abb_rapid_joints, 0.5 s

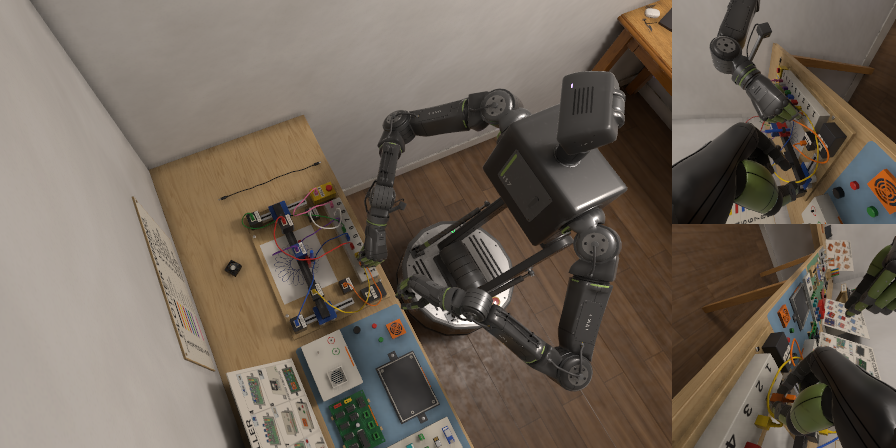R joints 45 33 -53 103 55 -57 -48, 527 -56 70, 55 -1 -83, 1 100 -1, 0, tips 14 37 124, 16 59 125, 7 45 62, -10 43 56, -22 42 51. L joints 49 49 -48 120 62 -57 -45, 498 115 165, 67 -1 -75, 1 100 0, 7, tips 15 -31 124, 15 -62 125, 7 -44 75, -10 -40 66, -22 -39 59. Torso joints 457. Base. Camera 823 289 1424, -19 -33 -92, -91 42 3
T_ROB_R: MoveAbsJ [45.5,33.0,-53.2,102.9,55.2,-56.5,-47.8], vmax, fine, tool0;
T_ROB_R: g_MoveTo 0.0;
T_ROB_R: Set_thumb [14.2,37.4,123.5];
T_ROB_R: Set_index [15.7,59.0,125.0];
T_ROB_R: Set_middle [6.6,44.9,62.5];
T_ROB_R: Set_ring [-9.9,43.1,55.9];
T_ROB_R: Set_little [-22.0,42.2,50.7];
T_ROB_L: MoveAbsJ [49.1,48.6,-48.4,120.0,61.7,-56.6,-45.3], vmax, fine, tool0;
T_ROB_L: g_MoveTo 6.8;
T_ROB_L: Set_thumb [15.0,-31.1,124.3];
T_ROB_L: Set_index [15.4,-62.2,125.1];
T_ROB_L: Set_middle [6.7,-43.7,74.7];
T_ROB_L: Set_ring [-9.9,-40.1,65.9];
T_ROB_L: Set_little [-21.6,-39.4,59.2];
Set_torso [456.7];
Set_base [0.0,0.0,0.0];

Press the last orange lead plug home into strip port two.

T_ROB_R: MoveAbsJ [44.4,33.0,-53.1,102.5,54.2,-55.3,-47.3], vmax, fine, tool0;
T_ROB_R: Set_thumb [16.6,50.7,119.1];
T_ROB_R: Set_index [17.8,45.7,120.1];
T_ROB_R: Set_middle [6.5,45.0,63.4];
T_ROB_R: Set_ring [-10.0,43.3,55.9];
T_ROB_R: Set_little [-21.5,41.7,51.0];
T_ROB_L: MoveAbsJ [49.1,48.5,-48.4,119.8,61.8,-56.6,-45.4], vmax, fine, tool0;
T_ROB_L: g_MoveTo 6.6;
T_ROB_L: Set_thumb [15.3,-30.4,124.2];
T_ROB_L: Set_index [14.9,-62.7,125.1];
T_ROB_L: Set_middle [6.6,-43.4,74.1];
T_ROB_L: Set_ring [-9.9,-40.1,65.8];
T_ROB_L: Set_little [-21.3,-39.4,58.6];
Set_base [0.2,0.0,0.0];
